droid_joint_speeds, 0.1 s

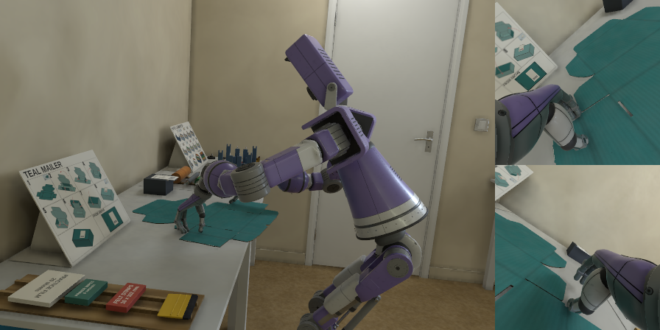R joints 42 39 -32 108 -8 -44 53, 584 -199 807, 50 2 -86, 86 3 50, 38, tips 14 22 124, 21 74 125, 4 74 125, -12 75 122. L joints 84 56 -73 106 45 -67 57, 523 227 799, -15 -1 -99, -99 -4 15, 40, tips 15 -19 124, 22 -74 125, 4 -74 125, -12 -75 122. Torso joints 395. Base. Camera -157 1511 1314, 35 -92 -19, -93 -37 6

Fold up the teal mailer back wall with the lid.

[0.04, 0.26, -0.11, 0.03, 0.33, 0.29, -0.12, 0.47, 0.000, 0.000, 0.000, 0.000, 0.000, 0.000, 0.000, 0.000, 0.000, 0.000, 0.000, 0.000, -0.25, 0.23, 0.03, 0.67, -0.32, -0.34, 0.71, 0.60, 0.000, 0.000, 0.000, 0.000, 0.000, 0.000, 0.000, 0.000, 0.000, 0.000, 0.000, 0.000, 0.000, 0.000, 0.000, 0.00]
